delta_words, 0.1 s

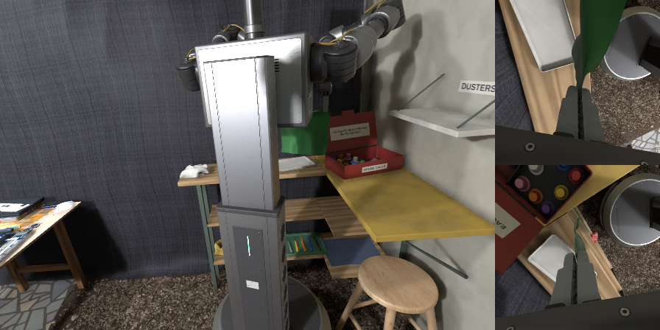R 353 213 1221, 0 100 0, -32 0 -95, 3. L 150 212 1289, 0 100 0, -31 0 -95, 2. Base. Camera 548, -3 36 93, 100 8 0

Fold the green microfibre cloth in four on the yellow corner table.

R left 1 up 1 near 1 tipaway 0 close 2 L up 1 near 1 tipaway 0 close 1 B503500430
